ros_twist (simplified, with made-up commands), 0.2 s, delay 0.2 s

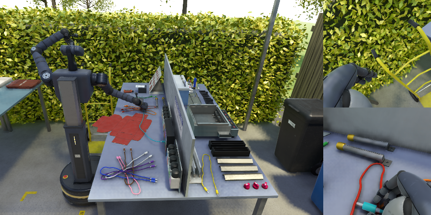R 348 -591 26, 59 13 -80, 19 -98 -2, 10, tips 15 29 125, 15 65 125, 7 44 74, -10 40 66, -21 39 59. L 530 142 589, 0 0 -100, -100 0 0, 96, tips 15 12 123, 21 -106 124, 4 -106 125, -13 -107 122, -28 -104 102. Base. Camera -1732 -629 1081, 89 -7 -45, -6 -100 4

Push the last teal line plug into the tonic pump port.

right_twist: {linear: {x: 0.000, y: 0.000, z: 0.000}, angular: {x: 0.00, y: 0.00, z: 0.00}}
right_gripper: {position: 0.009}
right_thumb: {thumb_x: 0.000, thumb_y: 0.000, thumb_z: 0.000}
right_index: {index_x: 0.000, index_y: 0.000, index_z: 0.000}
right_middle: {middle_x: 0.000, middle_y: 0.000, middle_z: 0.000}
right_ring: {ring_x: 0.000, ring_y: 0.000, ring_z: 0.000}
right_little: {little_x: 0.000, little_y: 0.000, little_z: 0.000}
left_twist: {linear: {x: 0.000, y: 0.000, z: 0.000}, angular: {x: 0.00, y: 0.00, z: 0.00}}
left_gripper: {position: 0.096}
left_thumb: {thumb_x: 0.000, thumb_y: 0.000, thumb_z: 0.000}
left_index: {index_x: 0.000, index_y: 0.000, index_z: 0.000}
left_middle: {middle_x: 0.000, middle_y: 0.000, middle_z: 0.000}
left_ring: {ring_x: 0.000, ring_y: 0.000, ring_z: 0.000}
left_little: {little_x: 0.000, little_y: 0.000, little_z: 0.000}
cmd_vel: {linear: {x: 0.000, y: 0.000}, angular: {z: 0.00}}
